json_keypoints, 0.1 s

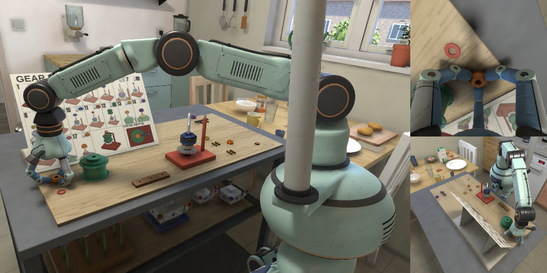R 455 499 10, 0 1 -100, 97 23 1, 26, tips 0 -22 131, 18 10 131, -17 10 131. Base. Camera -295 715 466, 62 -68 -39, -71 -70 8
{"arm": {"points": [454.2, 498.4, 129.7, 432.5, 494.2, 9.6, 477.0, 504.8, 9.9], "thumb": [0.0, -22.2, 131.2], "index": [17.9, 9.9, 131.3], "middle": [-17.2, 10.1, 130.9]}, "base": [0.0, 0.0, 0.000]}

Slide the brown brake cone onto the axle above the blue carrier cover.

{"arm": {"points": [453.5, 496.0, 152.7, 439.0, 493.5, 32.6, 469.3, 500.8, 32.8], "thumb": [0.0, -11.9, 125.5], "index": [3.9, 2.1, 122.4], "middle": [-4.2, 2.7, 121.6]}, "base": [-0.1, 0.1, 0.000]}
